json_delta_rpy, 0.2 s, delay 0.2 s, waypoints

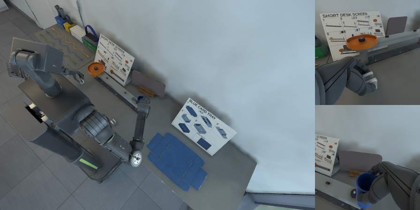R 450 -158 247, 2 55 -83, 100 -3 1, 45, tips 12 9 104, 17 65 105, 3 67 105, -11 62 102, -23 62 91. L 314 420 78, -3 -57 -82, -100 5 0, 24, tips 13 -19 105, 18 -56 105, 3 -56 105, -10 -55 103, -24 -52 92. Base. Camera 2 -531 1251, 43 22 -87, 63 -77 12

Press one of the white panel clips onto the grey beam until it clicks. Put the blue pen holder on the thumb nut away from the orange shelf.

{"right": {"position": {"x": 14.9, "y": 48.2, "z": -16.0}, "rotation": {"roll": 0.4, "pitch": -0.1, "yaw": 5.0}, "grip": 0.38, "thumb": {"thumb_x": 0.6, "thumb_y": 22.4, "thumb_z": -3.8}, "index": {"index_x": 0.7, "index_y": -11.4, "index_z": -2.0}, "middle": {"middle_x": -0.1, "middle_y": -8.0, "middle_z": -1.9}, "ring": {"ring_x": 0.4, "ring_y": -3.1, "ring_z": -0.6}, "little": {"little_x": 0.1, "little_y": 0.7, "little_z": 0.0}}, "left": {"position": {"x": -0.2, "y": -0.3, "z": 0.0}, "rotation": {"roll": -0.2, "pitch": -0.2, "yaw": -0.4}, "grip": 0.12, "thumb": {"thumb_x": 0.5, "thumb_y": -21.0, "thumb_z": -6.0}, "index": {"index_x": -0.5, "index_y": 10.2, "index_z": -2.8}, "middle": {"middle_x": 0.3, "middle_y": 5.3, "middle_z": -1.8}, "ring": {"ring_x": 0.1, "ring_y": 4.0, "ring_z": -1.1}, "little": {"little_x": 0.1, "little_y": -0.9, "little_z": 0.0}}, "base": {"forward": 0.0, "left": -0.1, "turn_left": 0.0}}
